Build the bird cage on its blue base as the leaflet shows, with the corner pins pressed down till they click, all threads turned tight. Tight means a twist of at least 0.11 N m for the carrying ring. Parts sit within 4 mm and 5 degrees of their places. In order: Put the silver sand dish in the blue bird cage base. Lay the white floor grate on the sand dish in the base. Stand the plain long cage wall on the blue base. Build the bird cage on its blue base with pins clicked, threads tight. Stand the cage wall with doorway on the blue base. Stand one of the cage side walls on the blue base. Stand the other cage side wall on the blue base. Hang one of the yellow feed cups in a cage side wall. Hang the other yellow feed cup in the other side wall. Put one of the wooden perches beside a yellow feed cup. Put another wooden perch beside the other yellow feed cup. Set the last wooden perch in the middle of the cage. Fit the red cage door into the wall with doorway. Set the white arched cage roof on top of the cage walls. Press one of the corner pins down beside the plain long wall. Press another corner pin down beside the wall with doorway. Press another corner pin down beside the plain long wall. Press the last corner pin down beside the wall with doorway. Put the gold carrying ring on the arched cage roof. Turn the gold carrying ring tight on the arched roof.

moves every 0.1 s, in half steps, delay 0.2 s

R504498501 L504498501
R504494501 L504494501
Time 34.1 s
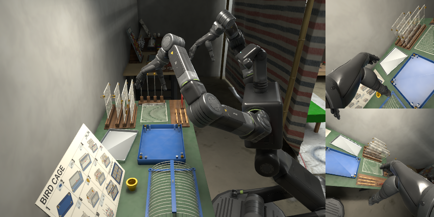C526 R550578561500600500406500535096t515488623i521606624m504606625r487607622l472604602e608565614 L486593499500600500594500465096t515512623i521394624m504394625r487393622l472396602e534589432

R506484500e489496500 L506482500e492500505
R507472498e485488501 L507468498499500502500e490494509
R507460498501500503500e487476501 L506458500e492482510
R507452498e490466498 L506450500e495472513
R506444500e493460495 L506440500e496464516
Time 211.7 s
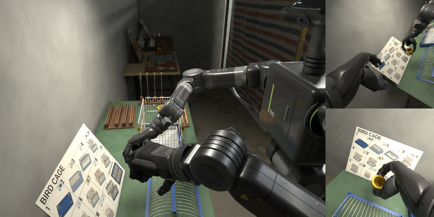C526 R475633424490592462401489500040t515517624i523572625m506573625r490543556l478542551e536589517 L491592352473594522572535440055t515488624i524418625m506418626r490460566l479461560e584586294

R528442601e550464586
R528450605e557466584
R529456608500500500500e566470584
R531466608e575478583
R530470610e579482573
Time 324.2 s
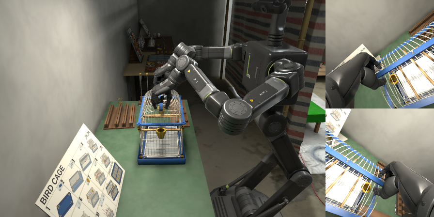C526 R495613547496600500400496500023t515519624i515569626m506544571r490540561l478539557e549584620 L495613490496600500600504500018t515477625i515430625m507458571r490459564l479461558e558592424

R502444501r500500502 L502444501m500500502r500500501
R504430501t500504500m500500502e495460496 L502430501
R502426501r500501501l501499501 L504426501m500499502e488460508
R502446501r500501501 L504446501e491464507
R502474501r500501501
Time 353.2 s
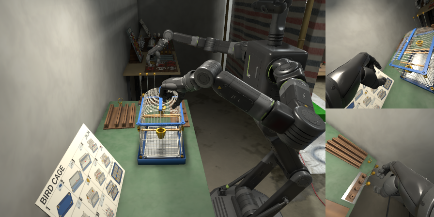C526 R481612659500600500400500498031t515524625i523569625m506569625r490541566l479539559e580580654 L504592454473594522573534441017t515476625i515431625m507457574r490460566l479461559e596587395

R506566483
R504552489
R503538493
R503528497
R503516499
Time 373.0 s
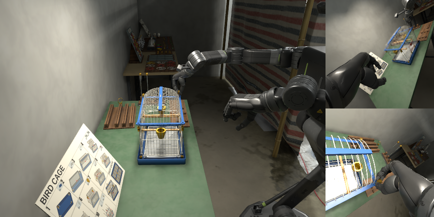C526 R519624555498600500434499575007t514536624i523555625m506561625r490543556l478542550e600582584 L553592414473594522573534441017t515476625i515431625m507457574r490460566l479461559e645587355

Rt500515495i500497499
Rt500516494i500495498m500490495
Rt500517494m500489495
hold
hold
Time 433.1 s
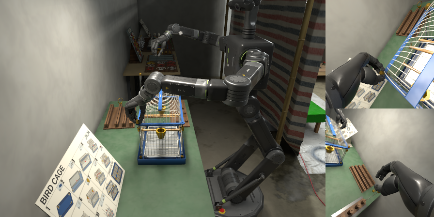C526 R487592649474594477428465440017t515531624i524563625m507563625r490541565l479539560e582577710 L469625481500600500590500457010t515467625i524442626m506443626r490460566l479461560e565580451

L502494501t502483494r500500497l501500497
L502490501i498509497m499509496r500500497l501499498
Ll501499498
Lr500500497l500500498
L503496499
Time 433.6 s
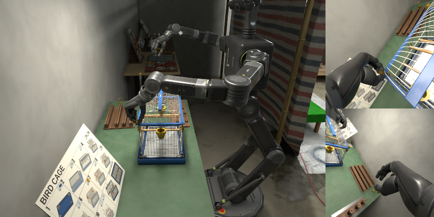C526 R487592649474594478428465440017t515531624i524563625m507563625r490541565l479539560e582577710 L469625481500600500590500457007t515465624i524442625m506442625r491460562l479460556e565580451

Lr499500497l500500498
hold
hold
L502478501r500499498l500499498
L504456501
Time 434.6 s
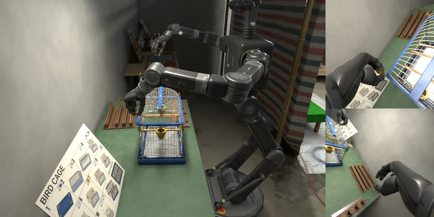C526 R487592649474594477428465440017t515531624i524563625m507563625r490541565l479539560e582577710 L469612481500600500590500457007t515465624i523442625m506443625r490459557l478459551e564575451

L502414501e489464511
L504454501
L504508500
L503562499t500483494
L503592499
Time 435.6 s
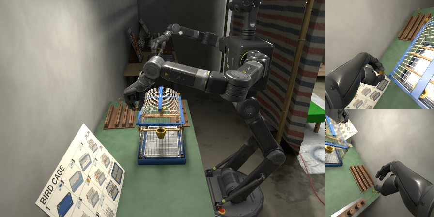C526 R487592649474594478428465440017t515531624i524563625m507563625r490541565l479539560e582578710 L469610481500600500590500457007t515465624i523442625m506443625r490457556l478458551e564575451

hold
hold
L501516503
L502532505
L503540503
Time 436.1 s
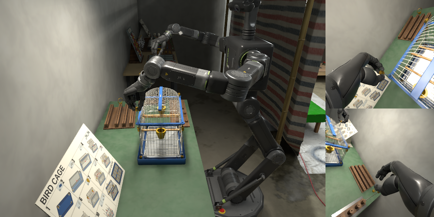C526 R487592649474594477428465440017t515531624i524563625m507563625r490541565l479539560e582578710 L469611481500600500590500457007t515465624i523442625m506443625r490457556l478458551e564576451

L504536501
L504534501
L504536501
L502536501
L502532501
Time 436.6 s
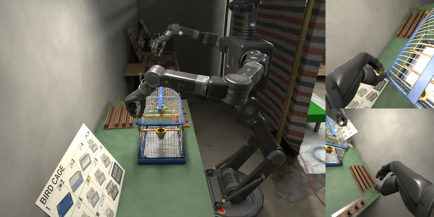C526 R487592649474594477428465440017t515531624i524563625m507563625r490541565l479539560e582578710 L469621482500600500590500457007t514465624i523442625m506443626r490457556l478458551e565579451

L502520501
hold
hold
Lt501487496i499506498m500506497
Lt500496499i500502499m500502499
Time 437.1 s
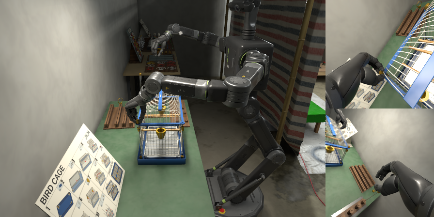C526 R487592649474594477428465440017t515531624i524563625m507563625r490541565l479539560e582578710 L469626482500600500590500457007t514465624i523443625m506443626r490457556l478458551e565581451

Lt500501500i500499500m500499500
Lt500501500i500499500m500499500
Lt500502500i500498500m500498500
Lt500502500i500498500m500498500
Lt500504500i500496500m500496500
hold
Lt500501500m500497500r500501502l500501501
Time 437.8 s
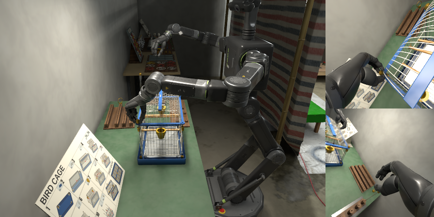C526 R487592649474594477428465440017t515531624i524563625m507563625r490541565l479539560e582578710 L469626482500600500590500457013t514468625i524440625m506440626r490457556l478458551e565581451

Lt501500500r500501504l501502503
L503496499t501499500l501502506
L503488499r500501506l500501504
L503478499
L502470501r500501505l500500502
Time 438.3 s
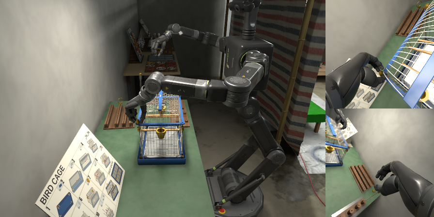C526 R487592649474594477428465440017t515531624i524563625m507563625r490541565l479539560e582578710 L469626482500600500590500457018t515470625i524437625m506436626r490459560l479460555e565581451

L502472501r500500502
L502482501r500500502
Ll500500502
L503496499
Lt500496500i500503500m501504500l501501501
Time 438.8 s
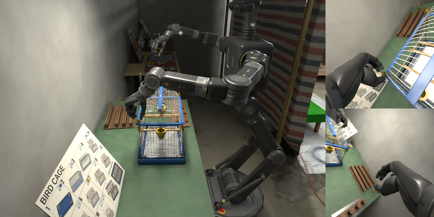C526 R487592649474594477428465440017t515531624i524563625m507563625r490541565l479539560e582578710 L469621482500600500590500457018t515470625i524437625m506436626r490460565l478460558e565579451

Lt500494500i500505500m501506500
Lt500494500i500505500
Lt500494500i500506500m500506500
Lt500495500i500506500m500506500
Lt500495500i500506500m500506500
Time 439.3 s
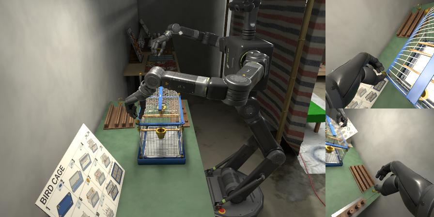C526 R487592649474594477428465440017t515531624i524563625m507563625r490541565l479539560e582578710 L469620482500600500590500457006t515463625i524442626m507443626r490460566l479461559e565579451

Lt500498499i500502499m500502499
L502504501t501493498i499504499m499504498r500500499
L502510501t501487496i499506498m499507497r500500497l500500498
L502516501t502482493i498509497m499509496l500500497
L502516501t501487495i499506497m500506497r500500497l501500497
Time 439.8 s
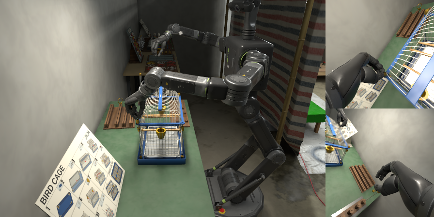C526 R487592649474594477428465440017t515531624i524563625m507563625r490541565l479539560e582578710 L469621482500600500590500457000t515457624i523448625m506449625r491460565l479461559e565580451

L504518500t500497499i499502500m500501500r500500497l501499497
L504522500t500495498i499502499m500502499
L504524500r499499498l500499498
L503522499l499499499
L503514499
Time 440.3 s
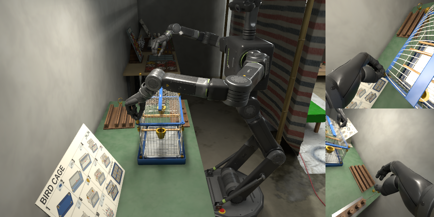C526 R488592649473594477428465440017t515531624i524563625m507563625r490541565l479539560e582578710 L469622482499600500590501457000t515457624i523449625m506450624r490459560l479460554e565580451

L503504499l500500501
L503494499r500500501e503490499
L503486499m500502500
L504484500t500499499i500499500m500498500r500500502l501500501
Lt500507500i501493500m500492500r500500502l501501503
Lt500513501i501488501m500487501r500499503l500501504
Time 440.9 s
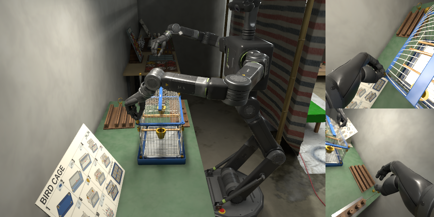C526 R487592649474594478428465440017t515531624i524563625m507563625r490541565l479539560e582578710 L469621482500600500590500457000t515457624i524448625m507449625r490459561l478460555e565579451

L502498501t500513501i500489500r500500502l500501503
Lr500500502
Lm500498500l500500501
Lr500500502
Lr500501501
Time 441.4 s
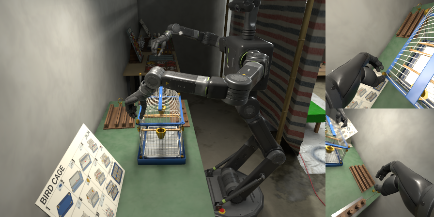C526 R487592649474594477428465440017t515531624i524563625m507563625r490541565l479539560e582578710 L469620482500600500590500457019t515470624i524436625m507436626r490459564l479461559e565579451

L502506501r500501501
L502518501
L502524501
L503522499
L503512499
hold
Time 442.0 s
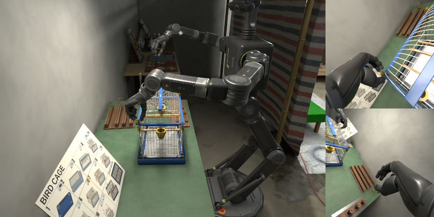C526 R487592649474594477428465440017t515531624i524563625m507563625r490541565l479539560e582578710 L469624482500600500590500457020t515471624i524436625m507436626r490460566l478461560e565580451

hold
L502498501t500498500i500502500m500504500
Lt500495500i500504500m500506500
Li500504500
Lt500496500i500504500m500506499
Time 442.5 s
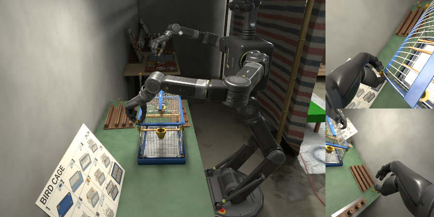C526 R487592649474594477428465440017t515531624i524563625m507563625r490541565l479539560e582578710 L469626482500600500590500457016t515469624i524437625m507439626r490460566l478461560e565580451

Lt500501500i500504500m500501499
Li500504500
Li500505500
Li500505500
hold
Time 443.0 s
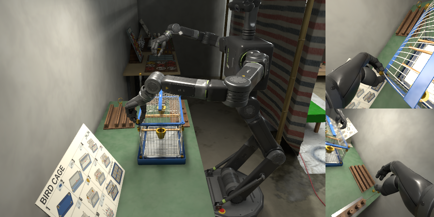C526 R487592649474594477428465440017t515531624i524563625m507563625r490541565l479539560e582578710 L469626482500600500590500457012t515469625i524443625m507441625r490460566l478461560e565580451

Lt500493498i499502499m499503499r500500499
Lt501488497i499503498m499505498r500500497l501500497
Lt501487496i498504498m499506498
Li499505498r500500497
L503494499r500500497l501499497
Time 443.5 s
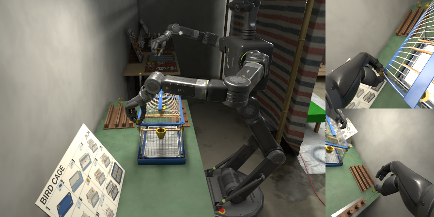C526 R487592649474594477428465440017t515531624i524563625m507563625r490541565l479539560e582578710 L469626482500600500590500457008t515466624i524445625m506442625r490460564l479461557e565580451

L503490499
Lt500490497r500500497
Li498506498m500506497r500499497l500500498
hold
Lr500499497l500500498
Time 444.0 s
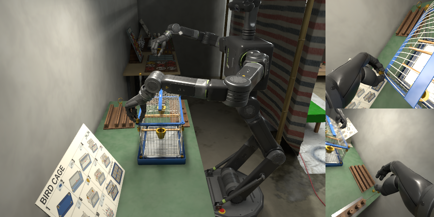C526 R487592649474594477428465440017t515531624i524563625m507563625r490541565l479539560e582578710 L469625482500600500590500457007t515466624i524445625m506442625r490460560l479460554e565580451

hold
hold
L502480501i499505498r499499499l500499499
L502464501
L502448501
L504444501r500498499l500499499
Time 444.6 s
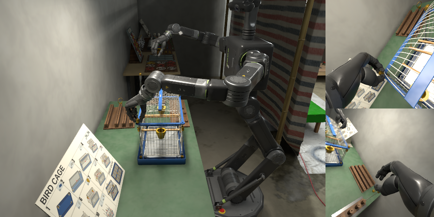C526 R487592649474594478428465440017t515531624i524563625m507563625r490541565l479539560e582578710 L469623482500600500590500457007t515466624i523445625m506442625r490459557l478459552e565579451

L504432501
L504426501
L504420501e493470508
L504418500e491468507
L504418500e490468509
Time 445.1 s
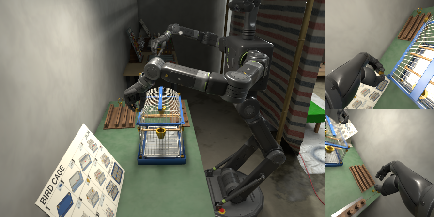C526 R487592649474594478428465440017t515531624i524563625m507563625r490541565l479539560e582578710 L469610482500600500590500457007t515466624i523445625m506442625r490457556l478458551e564576452

L502428501
L502480501
L503536499
L503582499
L503592499
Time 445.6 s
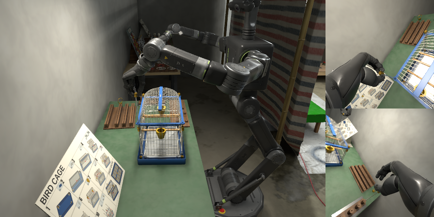C526 R487592649474594477428465440017t515531624i524563625m507563625r490541565l479539560e582578710 L469595482500600500590500457007t515466624i523445625m506442625r490457556l478458551e562571453

L504564500
L504526500
Lt499489497
hold
hold
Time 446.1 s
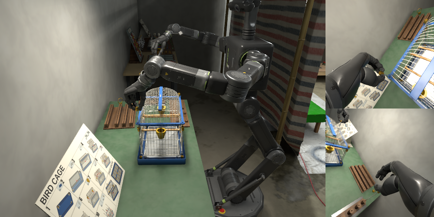C526 R487592649474594478428465440017t515531624i524563625m507563625r490541565l479539560e582578710 L469610482500600500590500457007t515466624i523445625m506442625r490457556l478458551e564576451

hold
hold
L500514500
L500532500
L503542499
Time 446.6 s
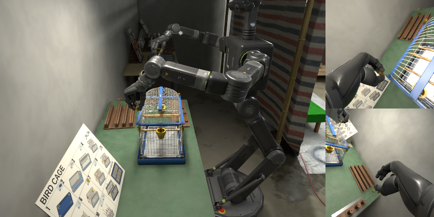C526 R487592649474594477428465440017t515531624i524563625m507563625r490541565l479539560e582578710 L469610482500600500590500457007t514466624i523446625m506442625r490457556l478458551e564576451

L503538499e503506497
L503534499
L502532501
L504534501
L502532501
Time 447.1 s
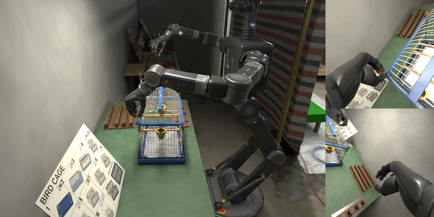C526 R487592649474594477428465440017t515531624i524563625m507563625r490541565l479539560e582578710 L469620482500600500590500457007t514466624i523446625m506442625r490457556l478458551e565579451

L503522499
hold
hold
Lt500491497i499504498m500505498
Lt500497499i500501499m500502499
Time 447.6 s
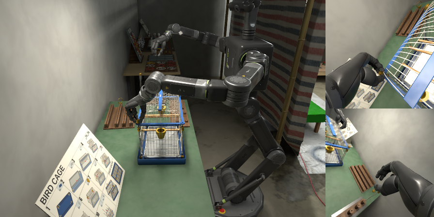C526 R487592649474594477428465440017t515531624i524563625m507563625r490541565l479539560e582578710 L469625482500600500590500457007t514466624i523446625m506442625r490457556l478458551e565580451

Lt500501500i500499500m500499500
Lt500501500i500498500
Lt500502500i500498500m500498500
Lt500502500i500497500m500497500
Lt500503500m500497500
L502498501t500502500i500496500r500501501l500501501
L502496501t501500500i500495500r500501502
L502486501m501499500r500502506l501502505
L502476501r500501504l501501504
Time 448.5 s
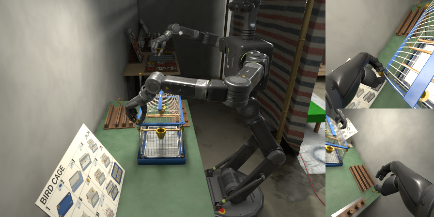C526 R487592649474594477428465440017t515531624i524563625m507563625r490541565l479539560e582578710 L469626482500600500590500457017t514471624i524440625m506438625r490457556l478459551e565580451

L502470501r500501507l501501506
L502470501r500501505
L503478499r500502503l500501504
Lr500500502
Lr500500501
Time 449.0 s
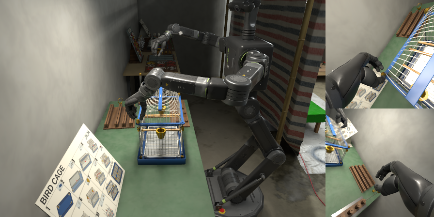C526 R487592649474594477428465440017t515531624i524563625m507563625r490541565l479539560e582578710 L469620482500600500590500457018t515470624i524437625m507437625r490460565l479461558e565579451

Lt500498500m500502500
Lt500495500i500503500m500504500
hold
Lt500496500m500504500
Lt500496500i500503500m500504500
Lt500496500m500504500
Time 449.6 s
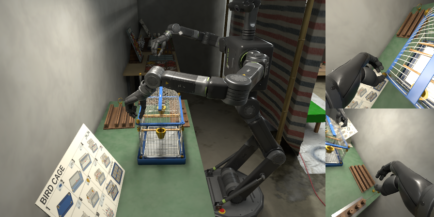C526 R487592649474594477428465440017t515531624i524563625m507563625r490541565l479539560e582578710 L469620482500600500590500457011t515466624i524440625m507441625r490460566l478461560e565579451

Lt500496500i500503500m500504500
Lt500496500i500503500m500504500
Lt500496500i500503500m500504500
Lt500496500i500503500m500504500
L502500501i500504500m500502500
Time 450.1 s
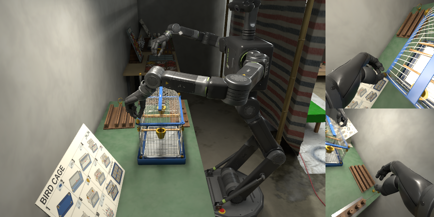C526 R487592649474594477428465440017t515531624i524563625m507563625r490541565l479539560e582578710 L469620482500600500590500457000t515460624i524444625m507447625r490460566l478461560e565579451

L502504501
L502510501i500504501
L502514501t500495498i499500500m499503499l501500499
L502516501t501488496i499504498m499506497r500500498l501499498
L504518500t501484494i498506496m499508497r500500497l501500497
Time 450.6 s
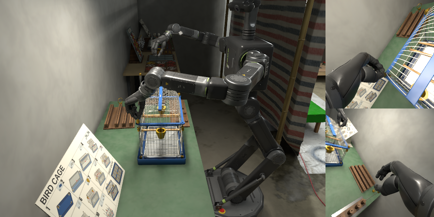C526 R487592649474594477428465440017t515531624i524563625m507563625r490541565l479539560e582578710 L469621482500600500590500457000t515458625i524447626m507449625r490460566l478461560e565579451

L505524498t501490497i500501498m500505499
Lt501491497i500500498r500500497l500500498
Lm500503499r500499498l500499498
L501512498
L501502498
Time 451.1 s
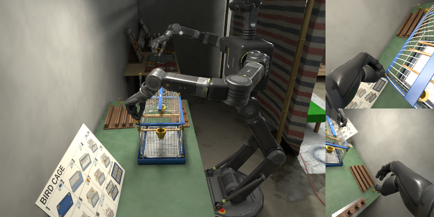C526 R488592649473594477428465440017t515531624i524563625m507563625r490541565l479539560e582578710 L469622482499600500590501457000t515458624i523448624m506451624r490460562l479461556e565580451

L501492498
L503484499
L503484499t500497499i500498501m500499500r500500501l500500501
Lt500507500i501493501m500491500r500500502l500501502
Lt500513500i501489501m500487500r500501504l500502503
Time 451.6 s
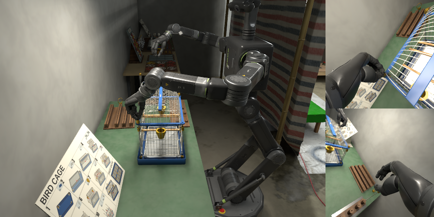C526 R487592649474594478428465440017t515531624i524563625m507563625r490541565l479539560e582578710 L469621482500600500590500457000t515457624i524448625m506450625r490459561l479460555e565579451

Lt499513500i500490500m500488500
Ll500500502
L502498501t500504500r500500501
hold
L502498501
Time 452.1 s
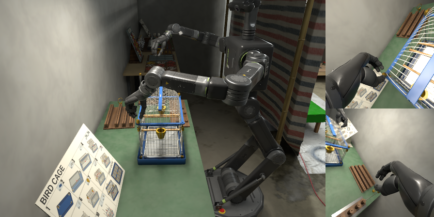C526 R487592649474594477428465440017t515531624i524563625m507563625r490541565l479539560e582578710 L469620482500600500590500457019t515470624i524436625m506436625r490460565l478461559e565579451

L502508501
L502518501
L502524501
L503522499
L503514499
